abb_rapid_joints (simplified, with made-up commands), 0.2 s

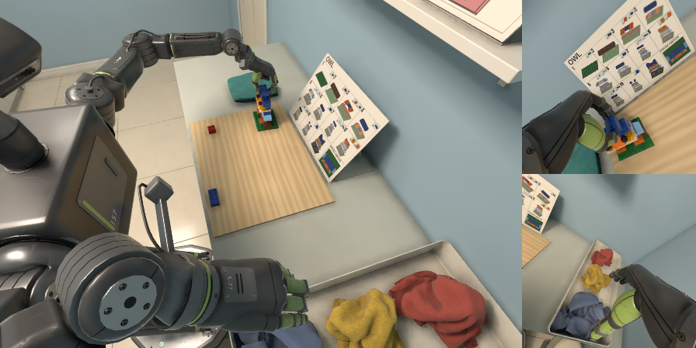R joints 3 124 27 128 -74 64 -127, 371 -261 414, 0 0 -100, 100 0 0, 96, tips 15 -12 123, 21 106 124, 4 106 125, -13 107 122, -28 104 102. L joints 67 79 -68 85 80 -53 10, 516 513 191, 0 -1 -100, -100 -6 0, 26, tips 15 -26 124, 24 -67 125, 7 -67 125, -10 -42 56, -22 -42 51. Torso joints 437. Base. Camera 377 -349 820, 7 59 -80, 99 -16 -3
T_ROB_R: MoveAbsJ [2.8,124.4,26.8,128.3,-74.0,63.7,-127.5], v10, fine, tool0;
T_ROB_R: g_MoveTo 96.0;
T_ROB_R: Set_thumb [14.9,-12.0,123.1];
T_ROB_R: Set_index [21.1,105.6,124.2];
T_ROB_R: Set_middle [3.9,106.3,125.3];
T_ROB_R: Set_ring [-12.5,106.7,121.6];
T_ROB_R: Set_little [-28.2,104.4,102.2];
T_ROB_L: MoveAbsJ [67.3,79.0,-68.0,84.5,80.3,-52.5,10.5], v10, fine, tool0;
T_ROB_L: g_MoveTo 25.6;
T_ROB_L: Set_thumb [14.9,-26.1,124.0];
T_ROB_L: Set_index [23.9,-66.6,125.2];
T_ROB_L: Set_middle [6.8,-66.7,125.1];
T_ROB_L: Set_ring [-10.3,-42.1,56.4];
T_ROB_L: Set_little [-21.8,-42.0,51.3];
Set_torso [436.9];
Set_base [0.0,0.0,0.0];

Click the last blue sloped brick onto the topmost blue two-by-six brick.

T_ROB_L: MoveAbsJ [67.3,77.8,-67.7,82.7,81.6,-52.2,7.2], v40, fine, tool0;
T_ROB_L: g_MoveTo 11.0;
T_ROB_L: Set_thumb [18.0,-56.7,112.3];
T_ROB_L: Set_index [21.7,-50.3,120.2];
T_ROB_L: Set_middle [5.1,-51.1,118.9];
T_ROB_L: Set_ring [-10.0,-41.9,56.4];
T_ROB_L: Set_little [-21.2,-41.1,52.0];
Set_base [0.0,-0.1,0.0];
